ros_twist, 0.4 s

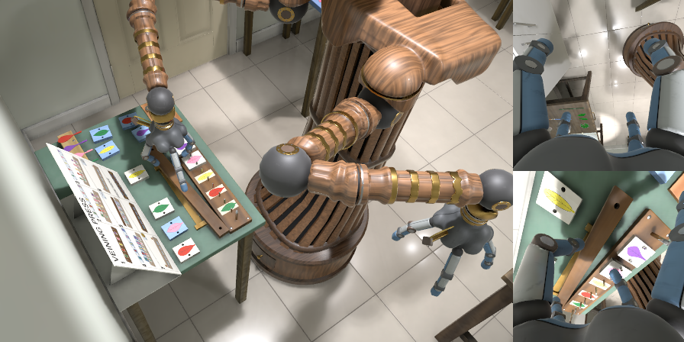R 579 -119 73, -1 0 -100, -100 7 1, 76, tips 0 -48 179, 146 0 157, 0 48 179, -146 0 158. L 148 626 345, 0 0 -100, 68 -74 0, 195, tips 0 110 179, 110 0 179, 0 -110 179, -110 0 179. Camera 831 803 1383, -31 -47 -83, -88 48 6

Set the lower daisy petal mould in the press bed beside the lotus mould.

right_twist: {linear: {x: 0.235, y: -0.056, z: -0.021}, angular: {x: 0.02, y: -0.12, z: 0.70}}
right_gripper: {position: 0.077}
right_thumb: {thumb_x: 0.000, thumb_y: 0.000, thumb_z: 0.000}
right_index: {index_x: 0.000, index_y: 0.000, index_z: 0.000}
right_middle: {middle_x: 0.000, middle_y: 0.000, middle_z: 0.000}
right_ring: {ring_x: 0.000, ring_y: 0.000, ring_z: 0.000}
left_twist: {linear: {x: 0.001, y: -0.001, z: 0.000}, angular: {x: 0.00, y: 0.00, z: 0.00}}
left_gripper: {position: 0.195}
left_thumb: {thumb_x: 0.000, thumb_y: 0.000, thumb_z: 0.000}
left_index: {index_x: 0.000, index_y: 0.000, index_z: 0.000}
left_middle: {middle_x: 0.000, middle_y: 0.000, middle_z: 0.000}
left_ring: {ring_x: 0.000, ring_y: 0.000, ring_z: 0.000}
